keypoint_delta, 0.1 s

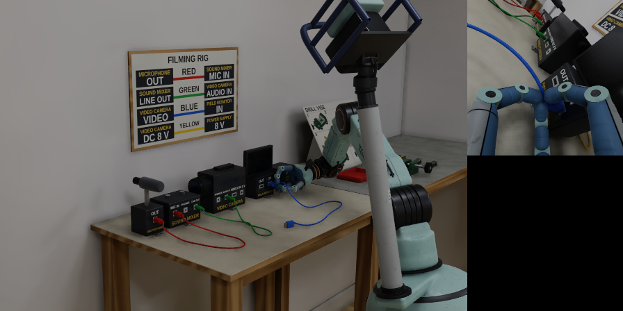R 152 559 2050, -84 19 -51, -54 -24 81, 5, tips 0 -12 133, 10 1 132, -10 -1 132. Base. Camera 603, 0 21 98, 100 0 0

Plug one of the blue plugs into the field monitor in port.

R507491494510523492495515512t500495500i506507501m494508501 B500500500
